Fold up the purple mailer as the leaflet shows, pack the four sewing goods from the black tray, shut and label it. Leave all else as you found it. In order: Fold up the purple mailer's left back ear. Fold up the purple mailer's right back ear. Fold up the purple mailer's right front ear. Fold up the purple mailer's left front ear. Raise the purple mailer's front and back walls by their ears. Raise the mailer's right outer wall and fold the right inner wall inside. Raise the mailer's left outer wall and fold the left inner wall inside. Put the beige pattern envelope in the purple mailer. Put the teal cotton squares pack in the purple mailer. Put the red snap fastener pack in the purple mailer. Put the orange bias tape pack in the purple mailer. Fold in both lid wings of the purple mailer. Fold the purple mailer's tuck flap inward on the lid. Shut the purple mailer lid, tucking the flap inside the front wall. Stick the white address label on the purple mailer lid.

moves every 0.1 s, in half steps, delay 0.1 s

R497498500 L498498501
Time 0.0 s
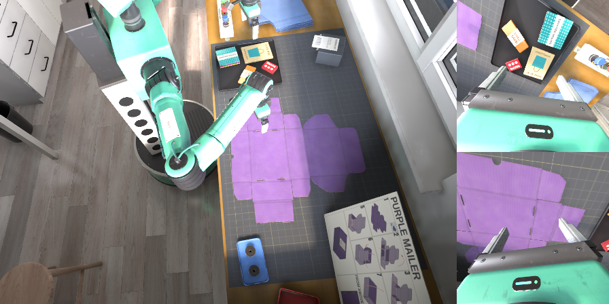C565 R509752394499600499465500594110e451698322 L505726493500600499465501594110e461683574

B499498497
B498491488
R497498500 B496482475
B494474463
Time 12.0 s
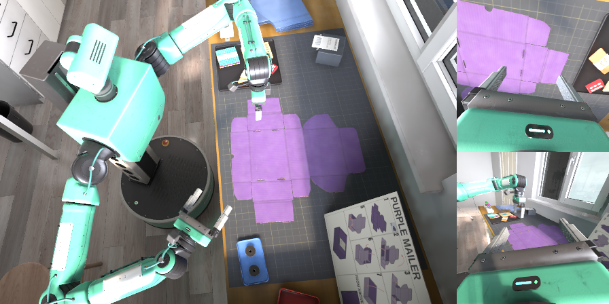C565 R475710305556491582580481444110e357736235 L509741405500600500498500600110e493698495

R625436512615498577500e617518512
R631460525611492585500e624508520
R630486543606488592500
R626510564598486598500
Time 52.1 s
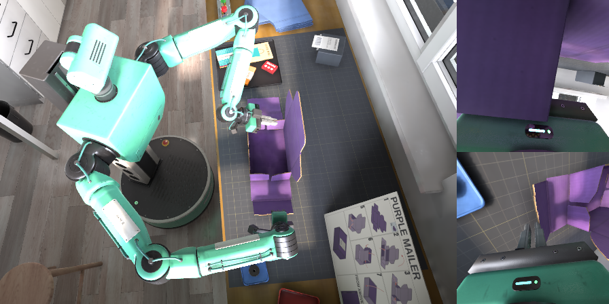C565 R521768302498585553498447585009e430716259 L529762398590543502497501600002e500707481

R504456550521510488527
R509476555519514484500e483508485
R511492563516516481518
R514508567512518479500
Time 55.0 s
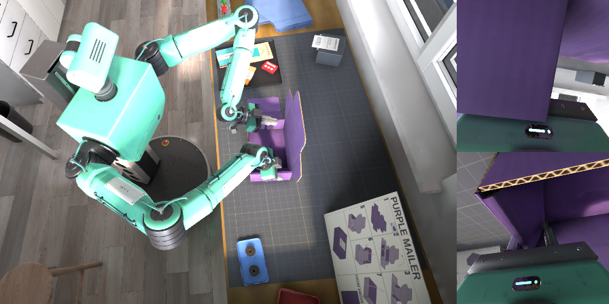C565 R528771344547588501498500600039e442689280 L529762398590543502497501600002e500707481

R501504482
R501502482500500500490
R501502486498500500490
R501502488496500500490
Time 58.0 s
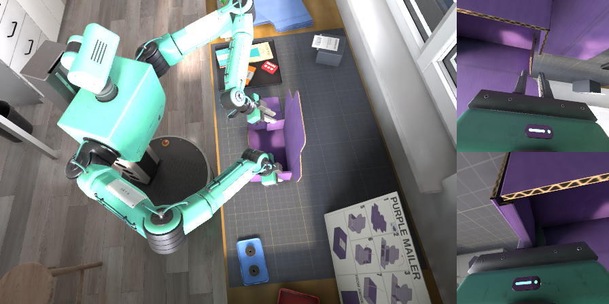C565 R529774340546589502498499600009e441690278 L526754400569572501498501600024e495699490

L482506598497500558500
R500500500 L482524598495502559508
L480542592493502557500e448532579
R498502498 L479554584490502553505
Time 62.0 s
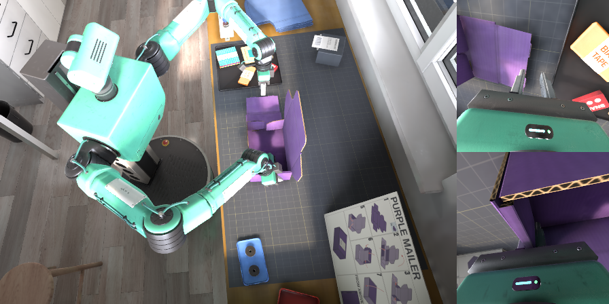C565 R529775341546589502497499600009e441691278 L517772444500597477498523597021e465715531

L499506462470500498500
L499468460466500499500
L497442466464500499510
L499428462466500499500e487494507
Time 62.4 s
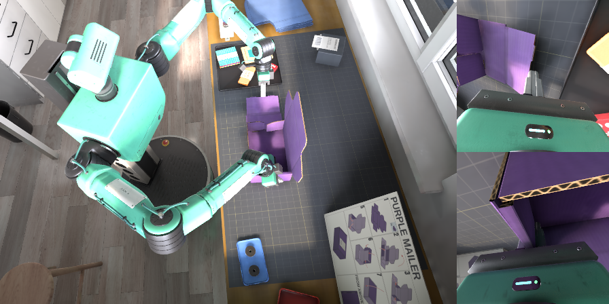C565 R529775340546589502497500600009e441691278 L518771438501589455498545589000e460717535

L499428458470500498529e496488500
L504436453473496494500
L506454451479490488527
L511474443482486481500
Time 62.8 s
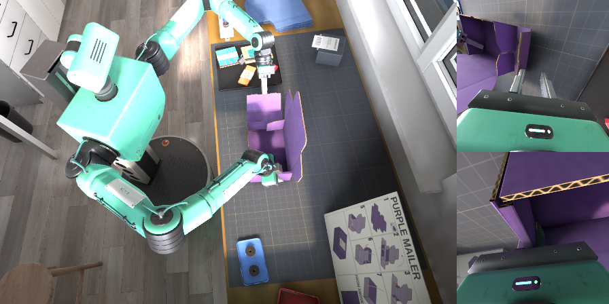C565 R529775340546589502497499600009e441690278 L518759431503579439498561579034e458716536

L513494437484484479517
L514508433488482479500
L513518435490480481504
L513518441494480480500
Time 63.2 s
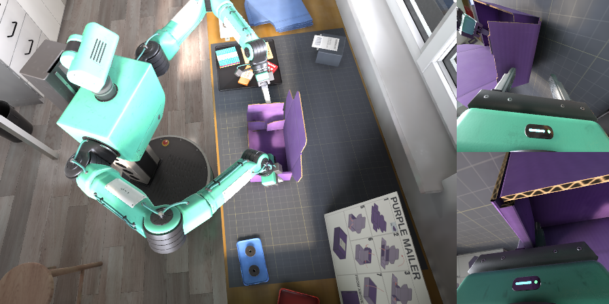C565 R529775340546589502498499600009e441690278 L521757416524569431499571571076e461716534

R498500502 L514514449496478480493
L512502455500480480500
L510490457504482482495
L508482453509488487500
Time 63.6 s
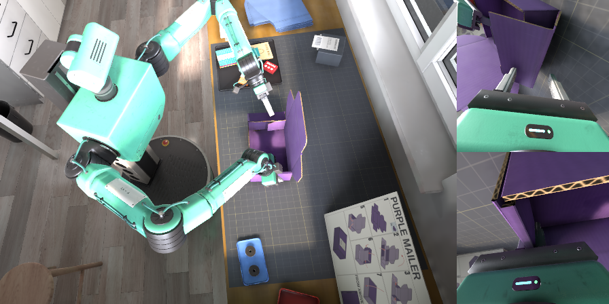C565 R529775340547589501498500600009e442690279 L524759406543563435499572569064e468716529

L504482448514494495497e558482447
L502490446526498498500e568470428
L500500450538500499500e573458410
L499508464548500500500
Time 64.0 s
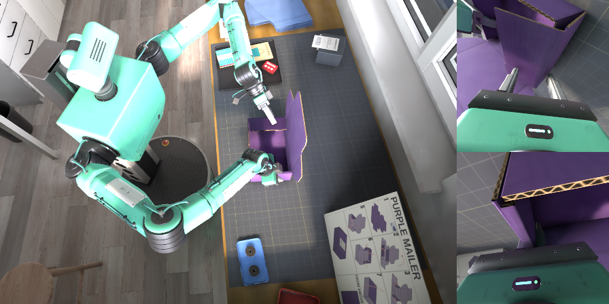C565 R529775340547589501498500600009e442690279 L526757395548569446499562579061e480713518

L498512480554498502496
L497520488556500501500
L497524492552502500500
L498518494532502499500
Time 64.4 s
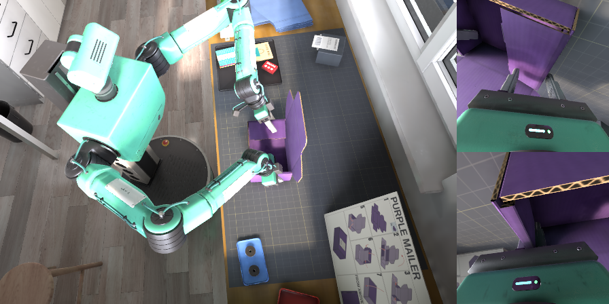C565 R529775340547588501498500600009e441690278 L526760392547585478498526596058e492703498

L498510496510500501500
hold
hold
L500522502516500501496e512492471
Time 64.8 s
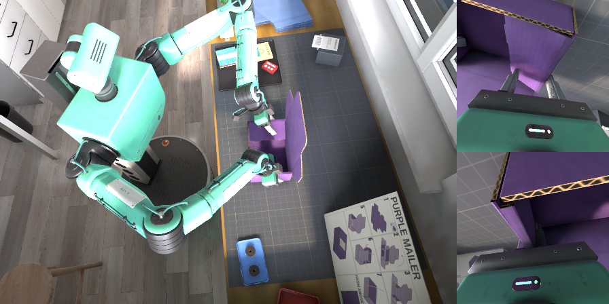C565 R529775340547588501498500600009e441690278 L525761391547587486498516599058e496700490

L502540506530500502490
L507544507522502500500
L507544507508502501490
L505532516500500502485
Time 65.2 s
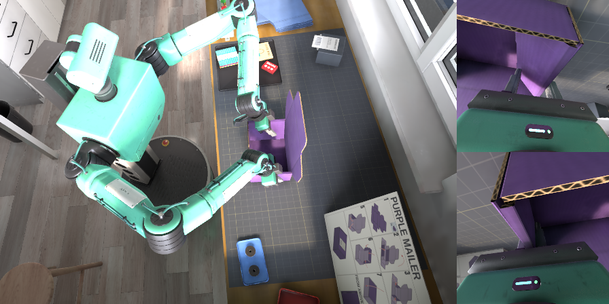C565 R529775340547588501498500600009e442690278 L526768393547588500498501600042e498699483

L501516516498500500490
L499506516498500500490
L498500518498500500469
hold
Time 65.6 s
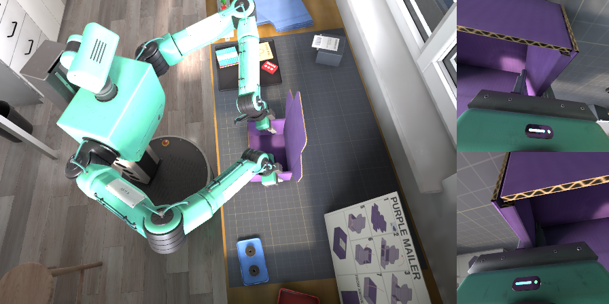C565 R529775340547588502498499600009e442690279 L527770396547588500498501600026e498701485

hold
L498502504
hold
hold
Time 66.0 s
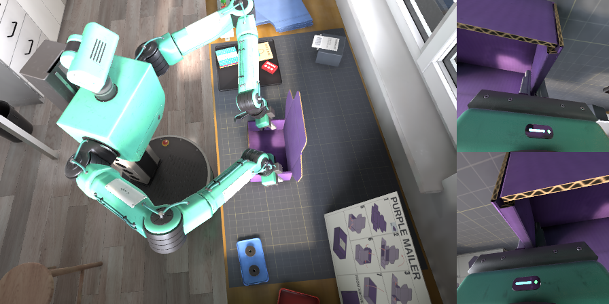C565 R529775340547588501498500600009e442690278 L527770398547588500498501600009e497701488

hold
L500514498
L500528498
L498540498e504514498
L498548498498500502510
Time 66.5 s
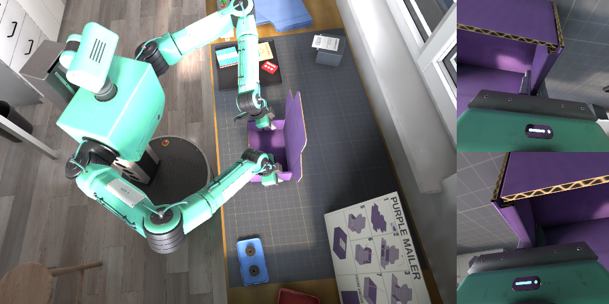C565 R529775340547588501498500600009e442690279 L527770398547588500498501600009e497702487

L498546498
hold
hold
L504518502
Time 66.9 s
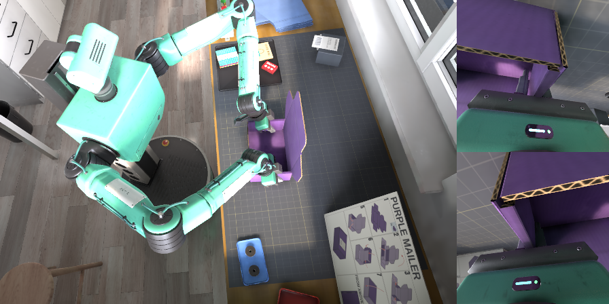C565 R529775340547588502498500600009e442691279 L526774397546589500498501600019e497703487

L506500503500500494492
L506482503500500494513
L506478501
L500482500
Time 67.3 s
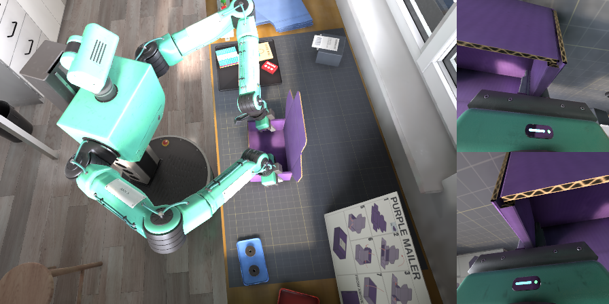C565 R529775340547589501498499600009e441691279 L527773397546589499499501600015e497702487

hold
L498496500
hold
hold
hold
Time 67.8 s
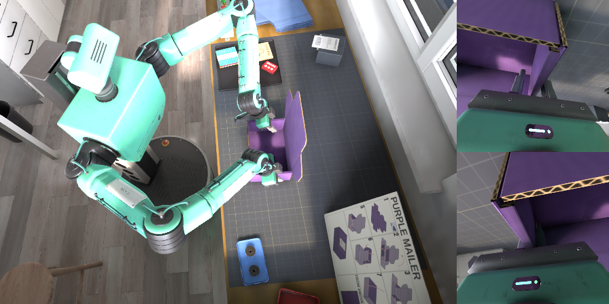C565 R529775340547588502497499600009e441690278 L527771397547588499499502600032e497701488

hold
R498492500502500500523 L492480501500500504500
R496482500502500502500 L484458499501500510500
R490468499500500504500 L476430500499500516500e490466505
R484454497499500510500 L470412506500498520507
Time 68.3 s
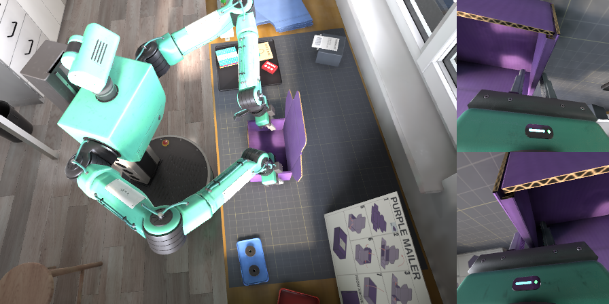C565 R529773341546589502497499600032e441690278 L525765397542591499499502600032e496700488

R474430498499500516500e488466501 L468418529500498520500
R466410499500496522500e482460499 L473440556499498518509
R467408493496484520500 L479468588499496516500
R473424484494472519503 L485490610501494514510
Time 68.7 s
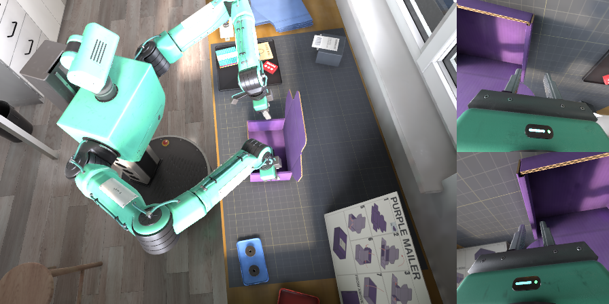C565 R523757340535594502495499600032e438683278 L519750406529596499497502600048e491693496

R484444473493458515500 L488502619501494512500
R489458467491448513500 L488504621501494510509e432532596
R491466465491444511500 L486504622501494510500e427534588
R491466463491442509500 L486504622501494510509e423536583
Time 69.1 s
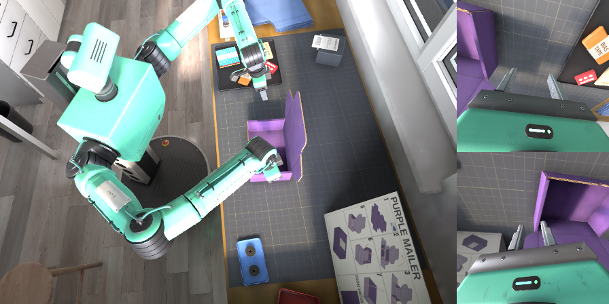C565 R520746334523597506463503593035e434681274 L517751431521598500493502600067e478700517

R491466463491442509500 L488504621501494510500
R491468463491442509503e500502498 L486502622501494510510
R493466462491442509500 L486502622501494510500
R491466463491444509500 L488502621501494510509
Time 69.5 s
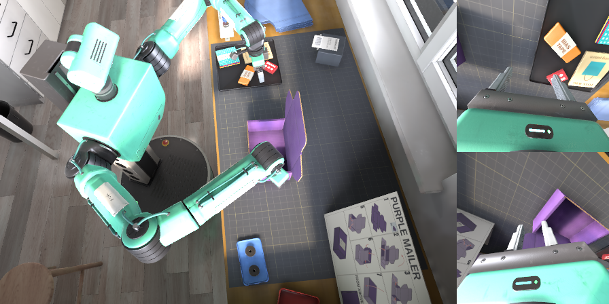C565 R519740327515599507432505573038e433682272 L514752454515599500489502599086e460709534

R491466461491444509500 L488502621501494512500
R491466461491442509500e507498507 L488504621501494512509
R491466463491444509500e507492511 L486504620501494510500
R491468467491448509500e507494511 L488506615501494508505
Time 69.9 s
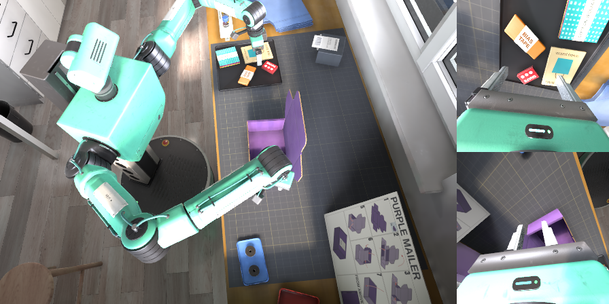C565 R518732318504600505406502533038e433682272 L512753484505600500484501599104e443718544

R494476472493460507500e507498509 L490520597501494508500
R496484480496474504500e505498508 L492536573502496506500
R497492488498486502500 L493542541502498504500
L495536516
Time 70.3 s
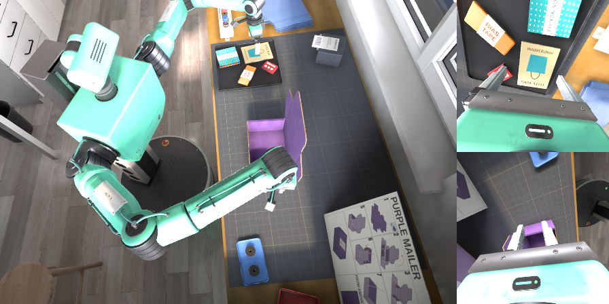C565 R517727313499600501400499508038e433681273 L510759503500600500481501598109e432724547

L498520504
hold
hold
hold
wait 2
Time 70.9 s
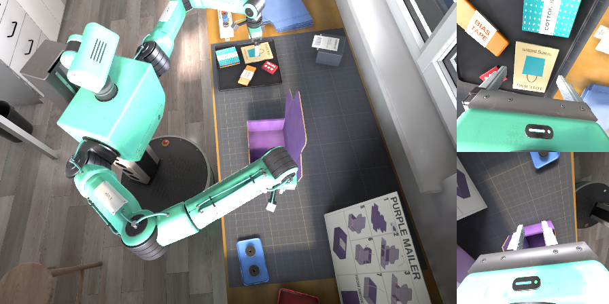C565 R517727313499600501400499506038e433681273 L510763504500600500481500598109e430725548

R496498498
L498498498
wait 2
L488526501
L480552502
L484550501e488512501
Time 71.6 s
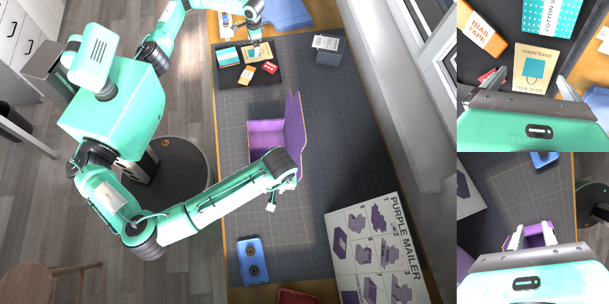C565 R517727313499600501400499507038e433681273 L509765504500600500481500598109e429725548

L492532499
L498524498
L498522500
L498512500
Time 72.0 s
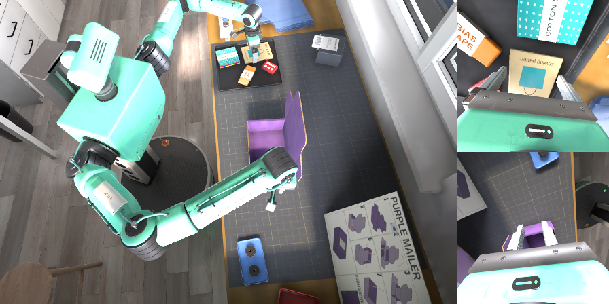C565 R517727313499600501400499507038e433681273 L507775504500600500481500598109e426727548

hold
hold
hold
L498498498500500500497
hold
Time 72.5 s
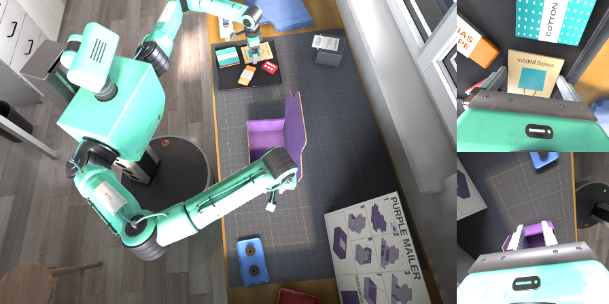C565 R517727313499600501400499507038e433681273 L507776504500600500481500598109e426727549

L498498500500500500497
hold
L498496498500500500497
hold
L498490498
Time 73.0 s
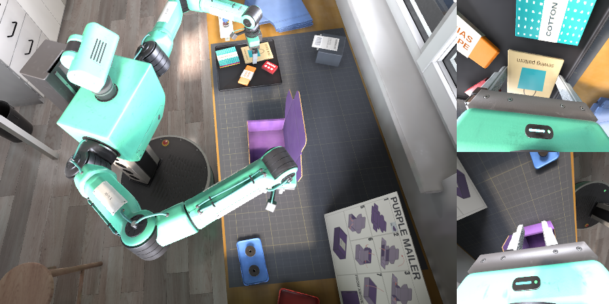C565 R517727313499600501400499507038e433681273 L507776504500600500481500598105e426727549

L498476496
L499458490500502500500
L498440480500506500500
L501436460500518500500
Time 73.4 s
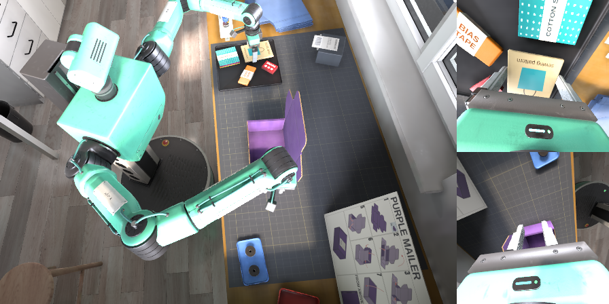C565 R517727313499600501400499507038e433681273 L507772503500600500481500598104e427726548

L503448436500532500500
L505462417500544500500
L506474405500554500500
L506478399500558500500
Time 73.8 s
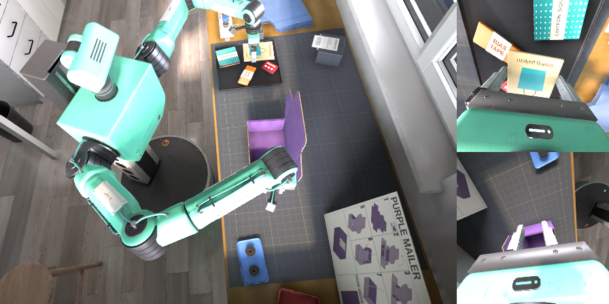C565 R517727313499600501400499507038e433681273 L508761491500600500503500600104e436722546

L506478399500558500500
L504478397500558500500
L504480399500558500500e575456458
L506480399498558500500
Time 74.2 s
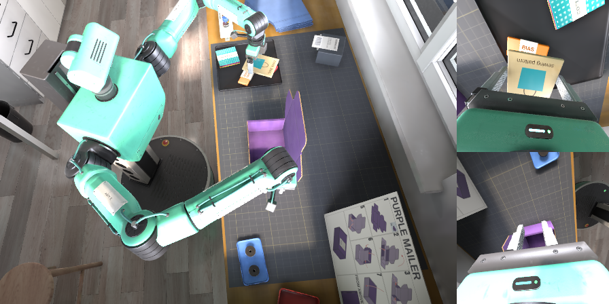C565 R517727313499600501400499507038e433681273 L510757470500600501545500590104e451715540

L508476399498558500500
R498498498 L506480397500558500500
L506480397498558498500
L506480399498558500500
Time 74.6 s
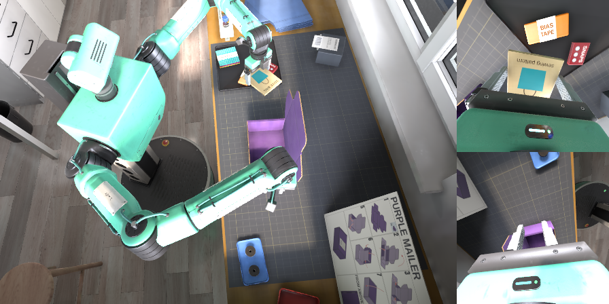C565 R517727313499600501400499507038e433681273 L512753448499600501578500562104e467706529

L504478399500558500500e568462422
L506480397500556500500e563460418
L505480395498550500500
L505486393498538500500
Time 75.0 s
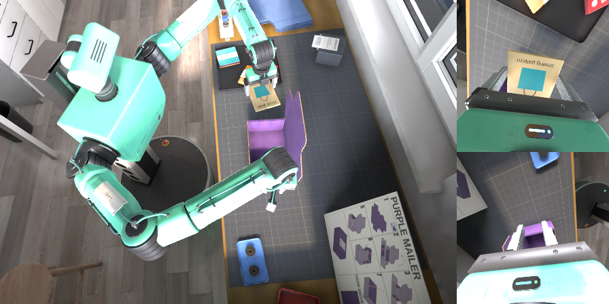C565 R517727313499600501400499507038e433681273 L513749427499600501597500524104e481698513

L505492385500524498500
L506498379500512498500e553480391
L506502377e547482386
L504508381e539490388
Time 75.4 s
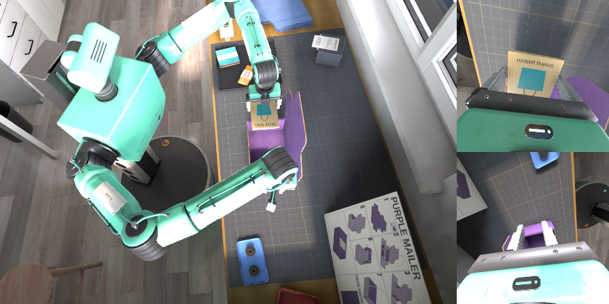C565 R517727313499600501400499507038e433681273 L515747402500600501600500503104e493693492

L505516391e533502393
L505524413498500498500e523506416
L504526446
L502520474
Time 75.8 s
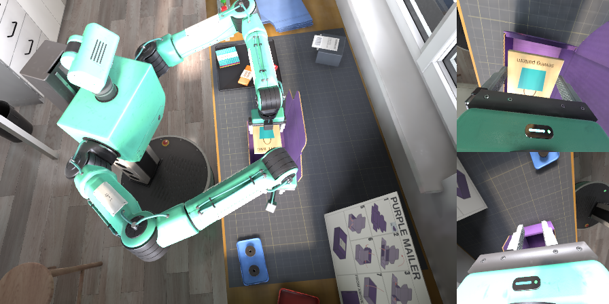C565 R517727313499600501400499507038e433681273 L517751379500600501600500503104e500692470

hold
L500500500
hold
hold
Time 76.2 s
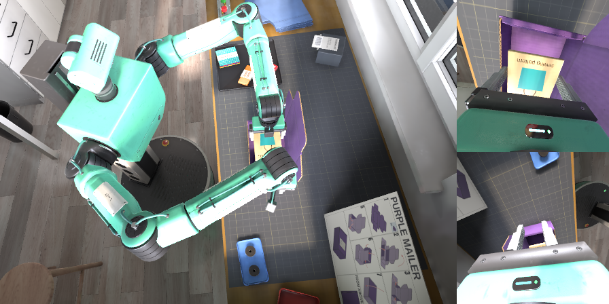C565 R517727313499600501400499507038e433681273 L517754376500600500600500503104e501693467

hold
hold
L498498502
hold
L498498502
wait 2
L498532500
L498568500
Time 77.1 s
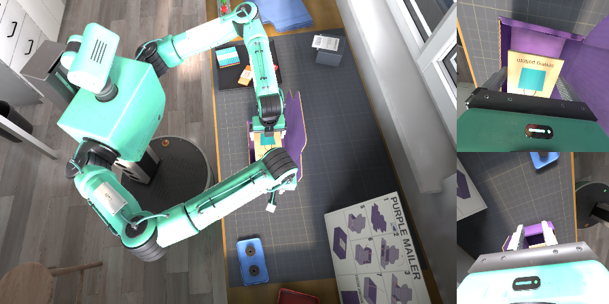C565 R517727313499600501400499507038e433681273 L517754376500600500600500503104e501693467

L498586502
L500580502e509538491
L498562500e507530489
L496540500500500500505e504518496
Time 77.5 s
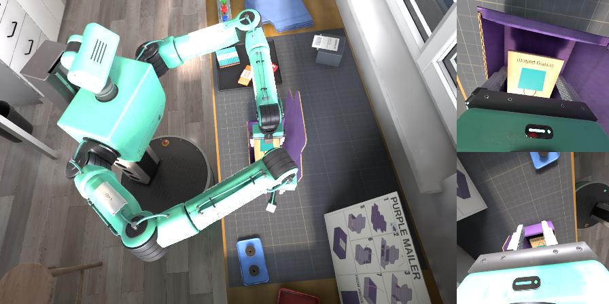C565 R517727313499600501400499507038e433681273 L518770376500600500600500503104e503701466

L498518500
hold
L498498500
L498494500
